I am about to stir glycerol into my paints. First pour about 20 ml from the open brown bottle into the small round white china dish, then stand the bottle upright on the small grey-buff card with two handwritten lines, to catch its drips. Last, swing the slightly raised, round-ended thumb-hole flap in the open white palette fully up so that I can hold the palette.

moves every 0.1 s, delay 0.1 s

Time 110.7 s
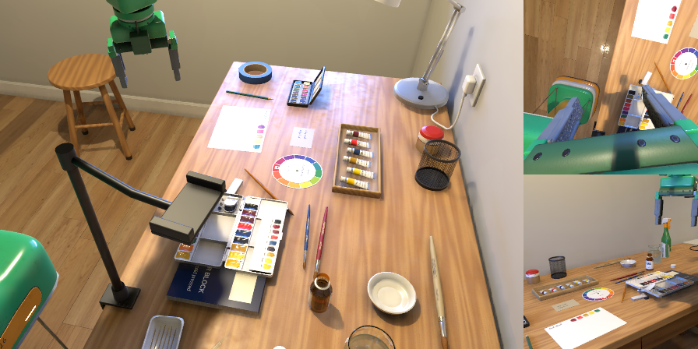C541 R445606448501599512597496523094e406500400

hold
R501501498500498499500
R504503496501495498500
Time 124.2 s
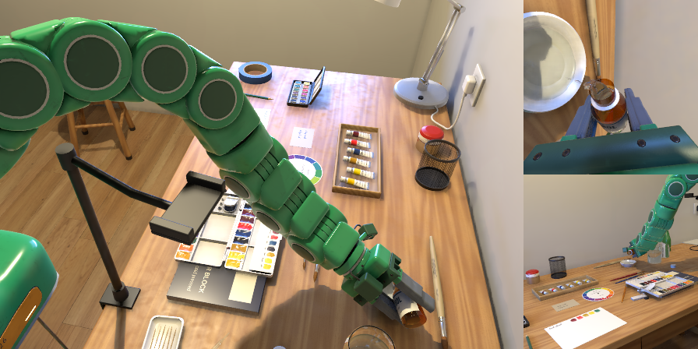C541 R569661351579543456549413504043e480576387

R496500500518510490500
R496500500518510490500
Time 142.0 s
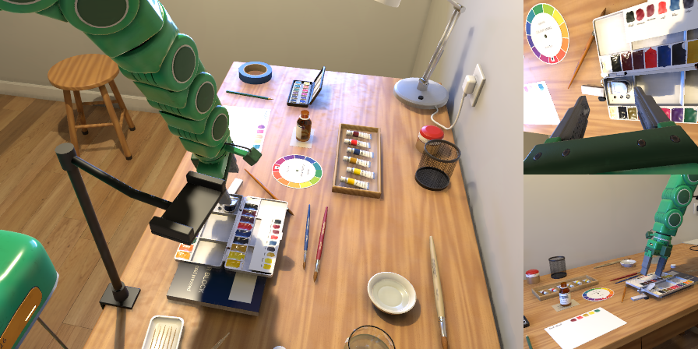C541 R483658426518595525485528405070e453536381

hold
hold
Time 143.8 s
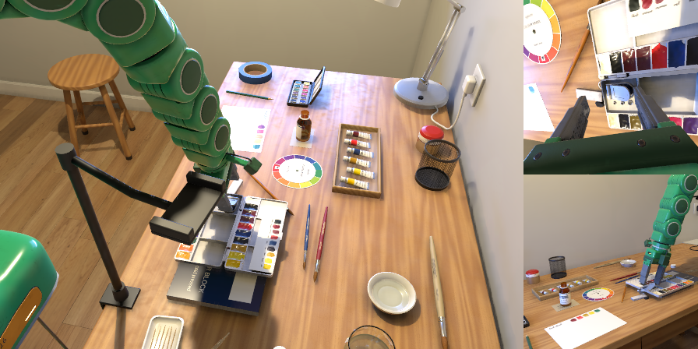C541 R483667429518595525485527405070e455541387

R502496506
R501494506
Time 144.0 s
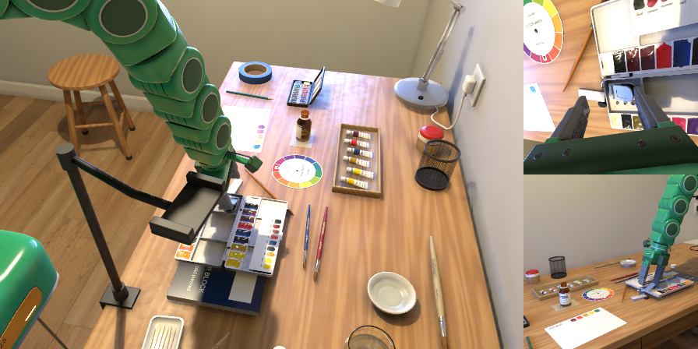C541 R483666430518595525485527405070e456542388

R501493507
R502492508
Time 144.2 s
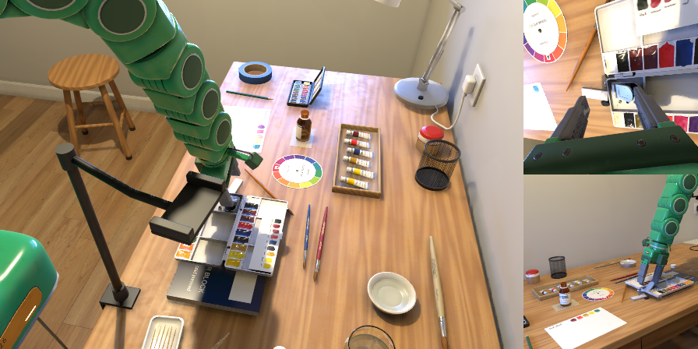C541 R483665431518595525485527405070e455541388

R503493509
R503494511
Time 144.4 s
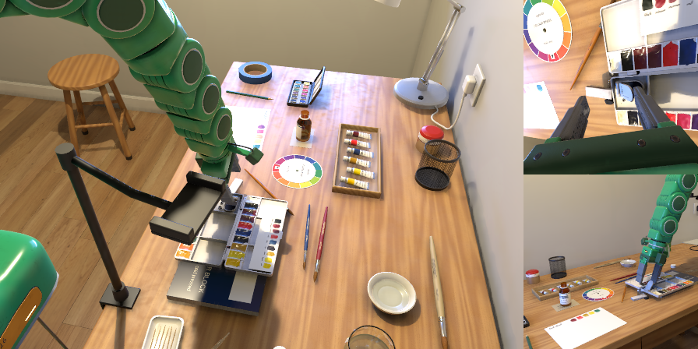C541 R484663433518595524485527405070e455540389

R502496513
R502498512
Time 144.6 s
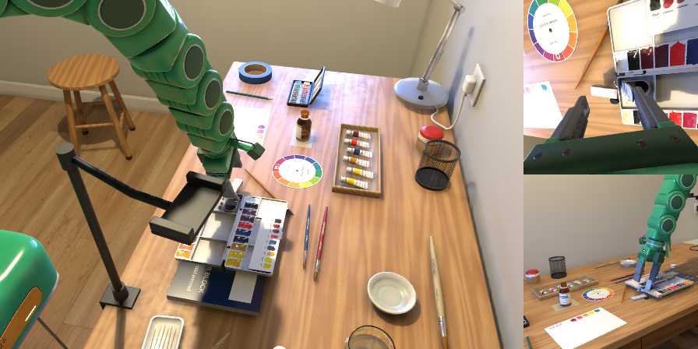C541 R484662436518595525485528405070e455540390

R502500511
R501501511
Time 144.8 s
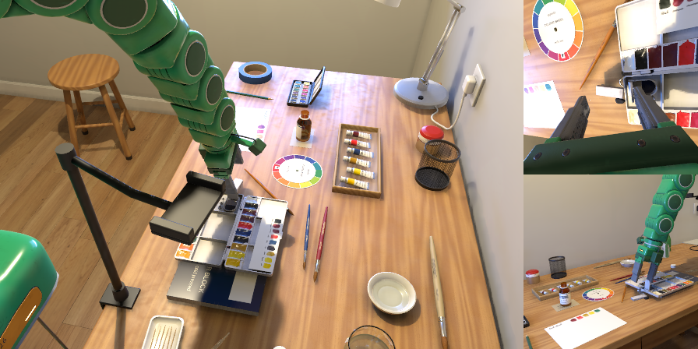C541 R485662438518595525485528405070e455540391

R501501508
R501501504
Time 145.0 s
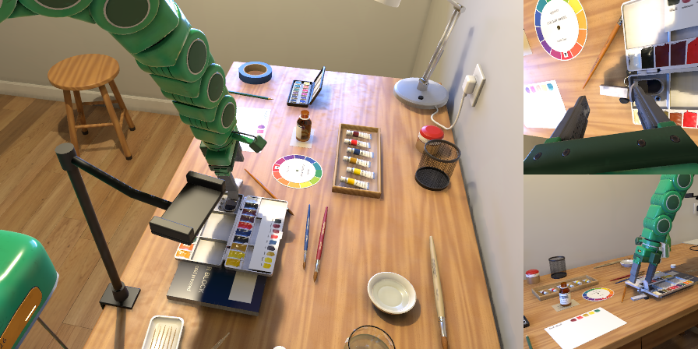C541 R485662441518595525485527405070e455541393

R501500502
hold
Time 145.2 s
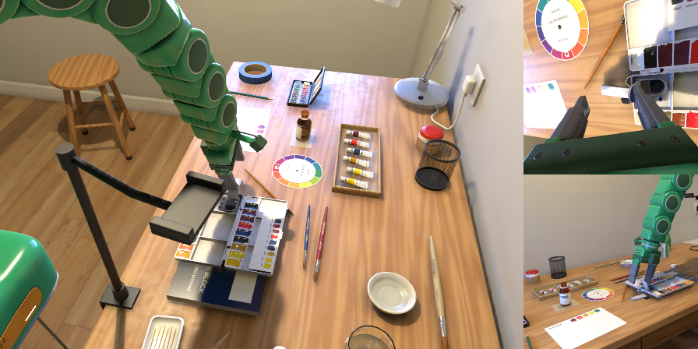C541 R485663441518595525485527405070e455541394

hold
hold
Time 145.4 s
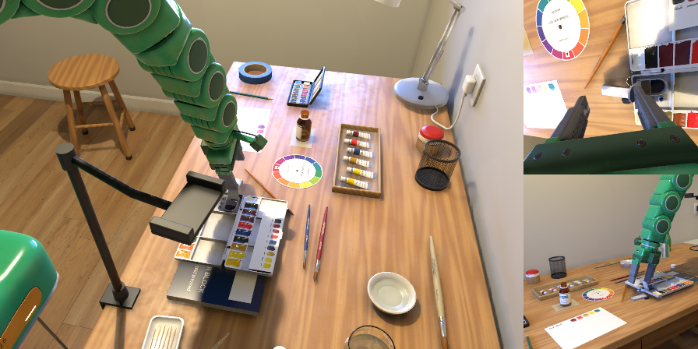C541 R486662441518595525485528405070e455541394

hold
hold
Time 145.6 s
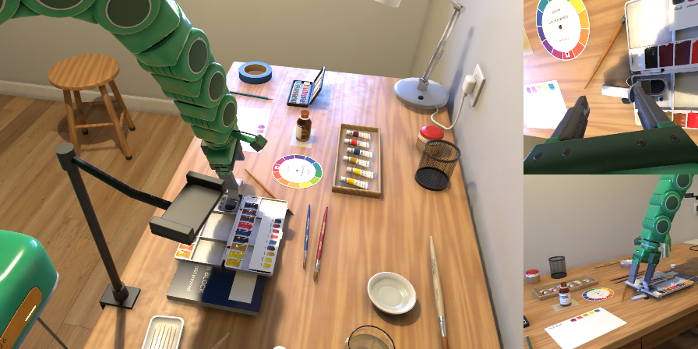C541 R486662441518595525485528405070e455541394

R499498498
R499495497500499500503
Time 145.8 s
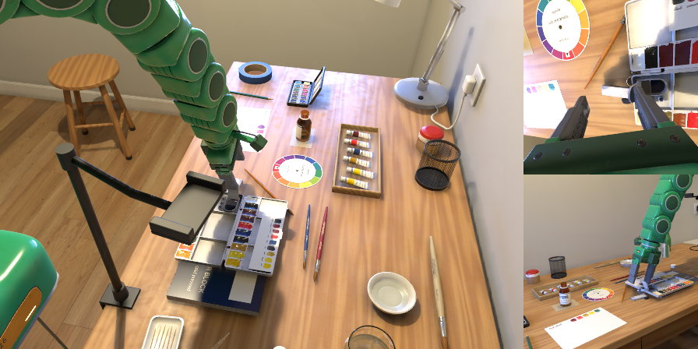C541 R485662441518595525485528405070e455541394

R499488494
R498481492500500500516
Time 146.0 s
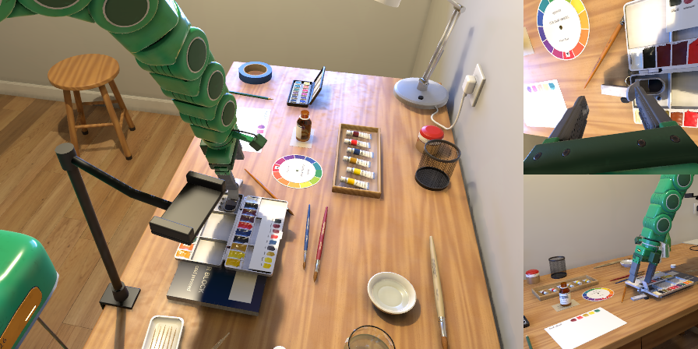C541 R485661440518595525486528405073e455540393

R498471491
R499464492500500500507
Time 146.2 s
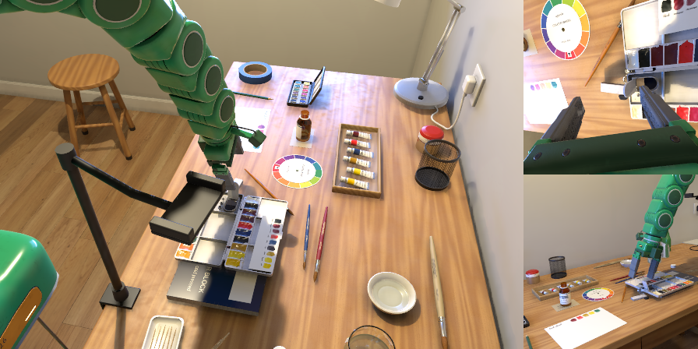C541 R485656438518595525485528405089e454537390

R499462493
R498464495
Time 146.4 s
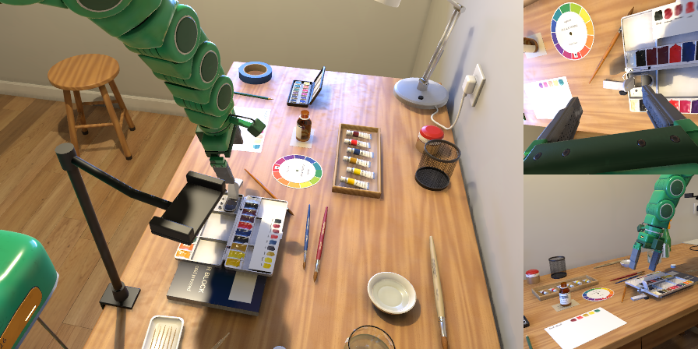C541 R485648437519595525486528405094e451532385

R499471497
R500481498
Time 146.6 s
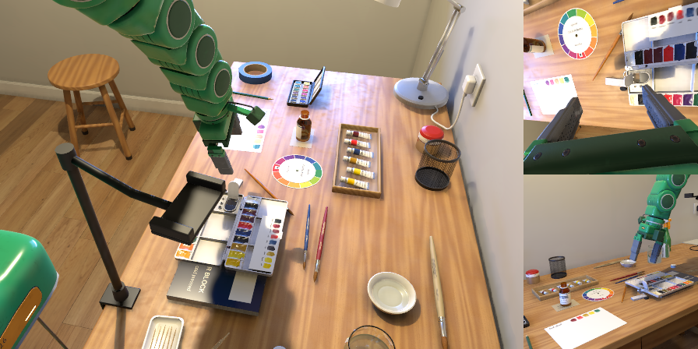C541 R484641436519595525486528405094e449528381

R500491499
R500497500
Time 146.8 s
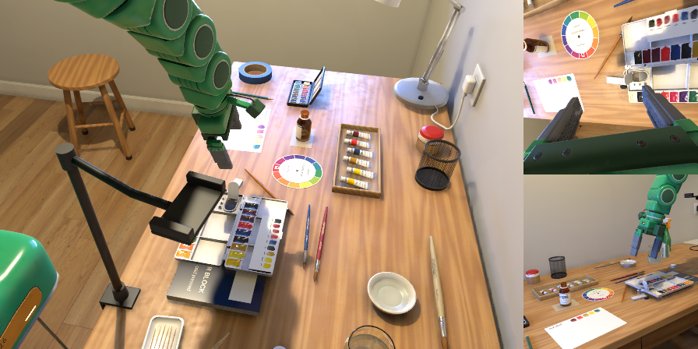C541 R484638435518595525486528405094e448525378

hold
hold
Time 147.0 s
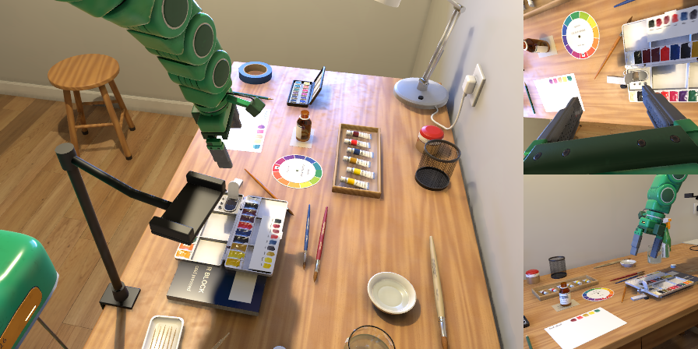C541 R484637435518595525486528405094e448525378

hold
hold
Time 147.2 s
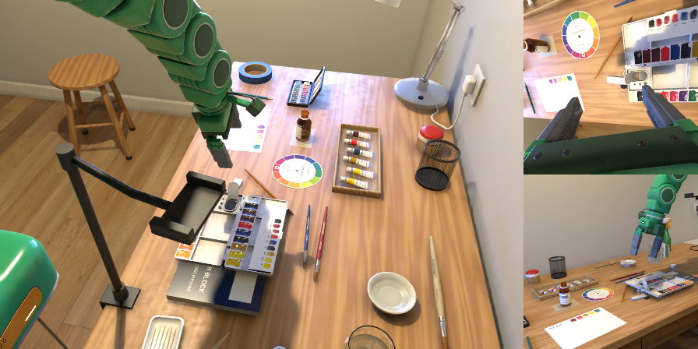C541 R484637435518595525485528405094e448525378

hold
hold
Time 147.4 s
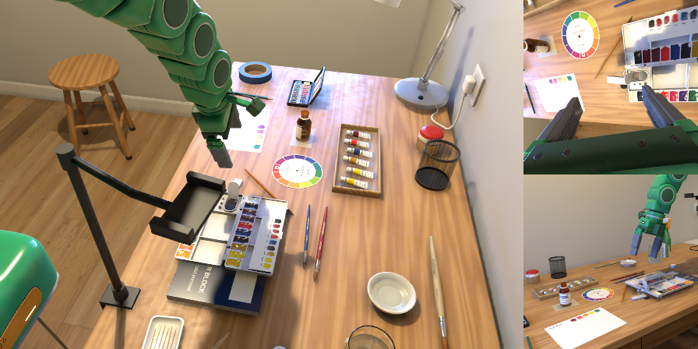C541 R484637435518595525485528405094e448525378

hold
hold
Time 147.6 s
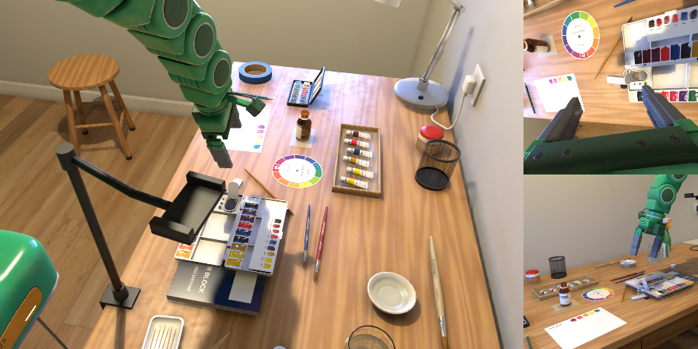C541 R484637435518595525485528405094e448525378

hold
hold
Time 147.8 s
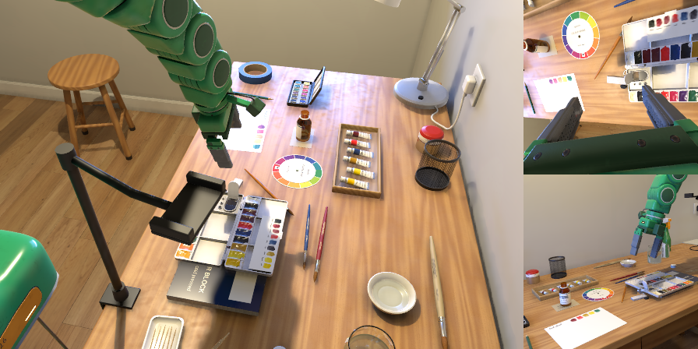C541 R484637435518595525485528405094e448525378

hold
hold
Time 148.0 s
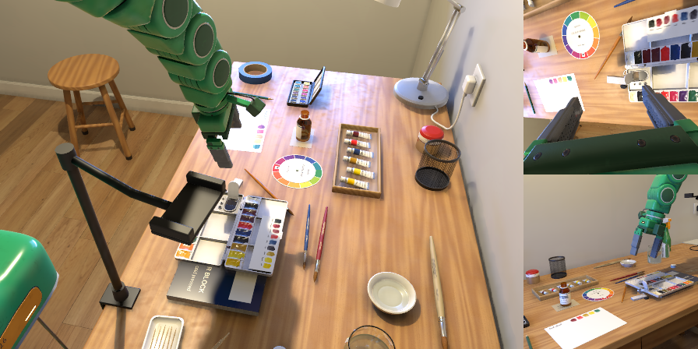C541 R484637435518595525485528405094e448525378

hold
hold
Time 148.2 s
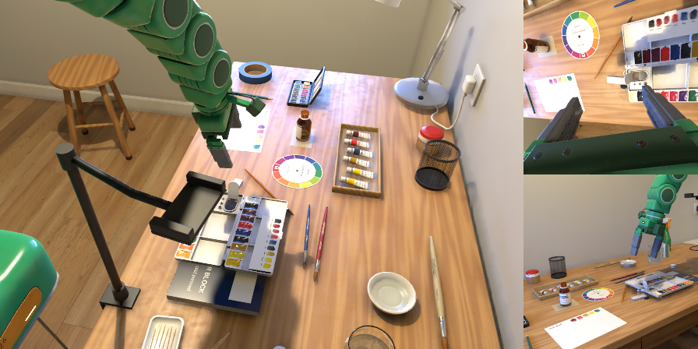C541 R484637435518595525485528405094e448525378

done
